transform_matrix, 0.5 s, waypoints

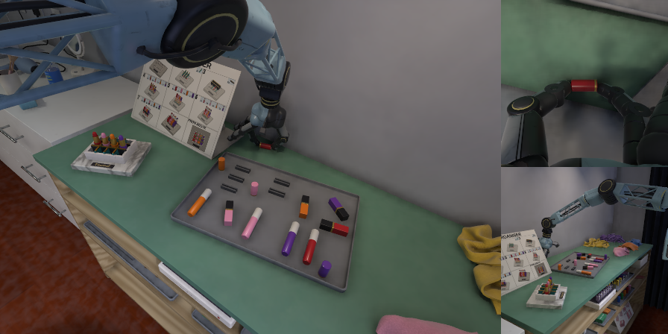R 974 -149 25, 18 4 -98, -18 98 1, 40, tips 0 -34 176, 30 125 157, 0 29 179, -30 122 159. Camera 224 -422 581, 70 30 -65, 45 -89 8
matrix: -0.968 -0.180 0.175 0.974 -0.175 0.984 0.042 -0.149 -0.180 0.010 -0.984 0.025; gripper: 0.040; thumb: 0.000 -0.034 0.176; index: 0.030 0.125 0.157; middle: 0.000 0.029 0.179; ring: -0.030 0.122 0.159

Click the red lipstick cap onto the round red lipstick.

matrix: -0.968 -0.180 0.175 0.973 -0.175 0.984 0.045 -0.150 -0.180 0.013 -0.984 0.025; gripper: 0.017; thumb: 0.000 -0.020 0.173; index: 0.030 0.117 0.164; middle: 0.000 0.011 0.173; ring: -0.030 0.115 0.165
